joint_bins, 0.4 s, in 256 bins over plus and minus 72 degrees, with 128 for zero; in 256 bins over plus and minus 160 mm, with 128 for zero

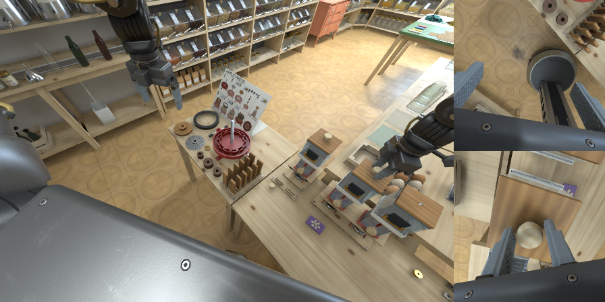R joints 108 39 -126 89 -65 14 52, 563 -368 337, 0 0 -100, -100 5 0, 37. L joints 137 45 -129 112 -75 28 150, 471 362 508, 0 0 -100, 0 -100 0, 110. Torso joints 924. Base. Camera 120 25 831, 57 20 -80, 33 -94 0

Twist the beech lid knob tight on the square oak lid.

127 128 129 128 127 128 44 86 128 128 128 128 128 128 128 255 128 128 128 128
